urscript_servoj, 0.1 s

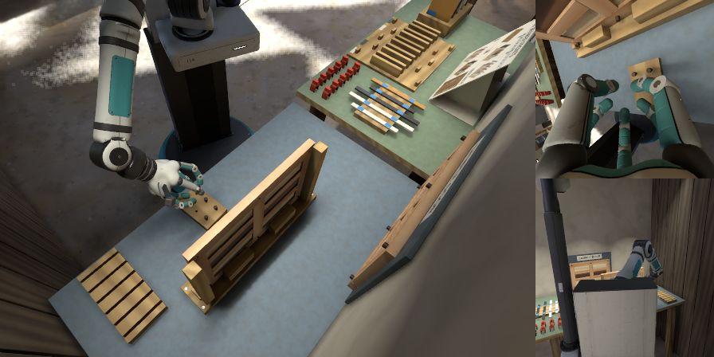R joints 34 47 83 36 68 85, 613 -208 158, 15 56 -81, -70 -51 -49, 40, tips 0 -28 147, 27 -8 147, 16 23 147, -17 23 146, -27 -9 147. Torso joints 649. Base. Camera 1084 -243 934, -46 27 -85, 44 90 5
servoj([0.5974, 0.8175, 1.4407, 0.6366, 1.1942, 1.4775])
rq_move(191)
set_thumb([0.000, -0.028, 0.147])
set_index([0.027, -0.008, 0.147])
set_middle([0.016, 0.023, 0.147])
set_ring([-0.017, 0.023, 0.146])
set_little([-0.027, -0.009, 0.147])
set_torso([0.649])
set_base([0.000, 0.000, 0.0000])

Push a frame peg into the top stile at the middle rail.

servoj([0.4981, 0.7903, 1.4576, 0.3755, 1.1730, 1.6768])
rq_move(190)
set_index([0.026, -0.008, 0.147])
set_middle([0.016, 0.022, 0.147])
set_ring([-0.016, 0.022, 0.147])
set_base([0.000, 0.000, -0.0001])
